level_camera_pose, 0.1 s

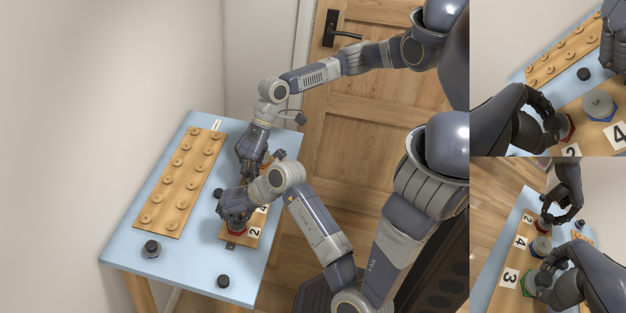R 54 871 794, 0 100 -1, -54 0 -84, 24, tips 15 27 124, 24 66 125, 6 66 125, -10 43 56, -22 41 51. L 3 875 633, 0 100 0, 97 0 -25, 23, tips 15 -27 124, 23 -65 125, 6 -65 125, -10 -42 56, -22 -42 51. Base. Camera 935, 0 72 70, 100 0 0
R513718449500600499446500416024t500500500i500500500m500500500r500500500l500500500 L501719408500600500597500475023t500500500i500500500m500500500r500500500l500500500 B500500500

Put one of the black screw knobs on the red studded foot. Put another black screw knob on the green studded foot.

R513719449500600499446500416009t501509498i499495499m500495498 L501720408500600500597500475008t500490498i500504499m500505499l501501500
